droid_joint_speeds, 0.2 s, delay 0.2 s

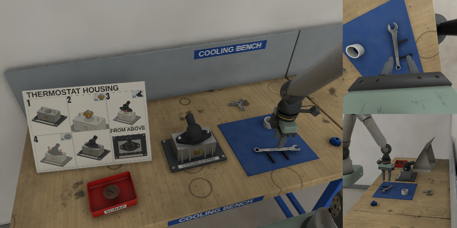R joints 31 22 25 130 -23 32 -63, 412 -75 931, -1 -5 -100, -96 26 -1, 36. Torso joints 552. Camera -142 477 1657, 73 -19 -66, -26 -96 -1

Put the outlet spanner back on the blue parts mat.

[0.29, -0.44, 0.17, 0.13, 0.55, 0.23, -0.56, 0.54, 0.000]
